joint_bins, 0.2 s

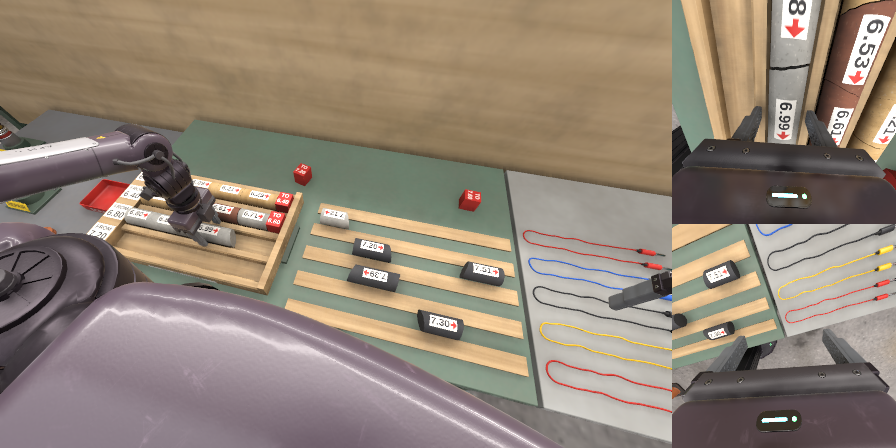R joints -16 127 12 117 -66 28 132, 408 -367 257, 0 0 -100, -1 -100 0, 110. L joints 84 100 -109 106 -66 -6 17, 298 504 50, 0 0 -100, 98 21 0, 63. Torso joints 780. Base. Head 26 57. Camera 117 32 654, 49 24 -84, 43 -90 0

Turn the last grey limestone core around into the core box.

128 128 128 128 128 128 128 255 132 134 141 135 110 130 129 146 128 128 128 128 128 128
